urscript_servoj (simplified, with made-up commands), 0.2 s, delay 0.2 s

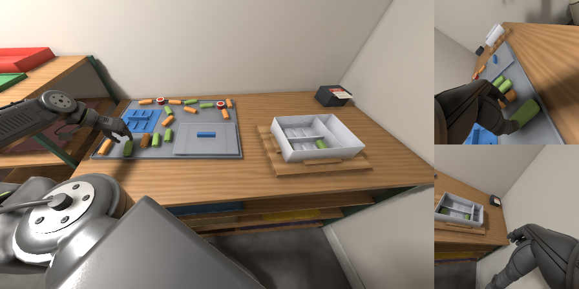R joints 15 132 17 108 -55 70 -153, 398 -316 390, 0 0 -100, 100 0 0, 81, tips 13 -10 103, 18 89 104, 3 90 105, -11 90 102, -24 88 86. L joints 86 126 -93 103 125 -64 -79, 246 558 63, 10 10 -99, -73 68 0, 20, tips 12 -16 105, 12 -62 106, 5 -36 62, -8 -33 55, -18 -33 50. Torso joints 626. Base. Head 33 48. Camera 116 43 474, 56 36 -75, 54 -84 0
right: servoj([0.2633, 2.3029, 0.2959, 1.8925, -0.9579, 1.2201, -2.6776])
right: rq_move(0)
right: set_thumb([0.013, -0.010, 0.103])
right: set_index([0.018, 0.089, 0.104])
right: set_middle([0.003, 0.090, 0.105])
right: set_ring([-0.011, 0.090, 0.102])
right: set_little([-0.024, 0.088, 0.086])
left: servoj([1.4985, 2.2037, -1.6293, 1.8025, 2.1877, -1.1163, -1.3793])
left: rq_move(192)
left: set_thumb([0.012, -0.016, 0.105])
left: set_index([0.012, -0.062, 0.106])
left: set_middle([0.005, -0.036, 0.062])
left: set_ring([-0.008, -0.033, 0.055])
left: set_little([-0.018, -0.033, 0.050])
set_torso([0.626])
set_base([0.000, 0.000, 0.0000])
set_head([0.5729, 0.8440])

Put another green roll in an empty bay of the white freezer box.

left: servoj([1.4975, 2.2043, -1.6306, 1.8105, 2.1853, -1.1104, -1.3738])
left: rq_move(193)
left: set_index([0.012, -0.061, 0.106])
left: set_ring([-0.008, -0.034, 0.055])
left: set_little([-0.017, -0.033, 0.050])
set_base([0.000, 0.000, -0.0002])
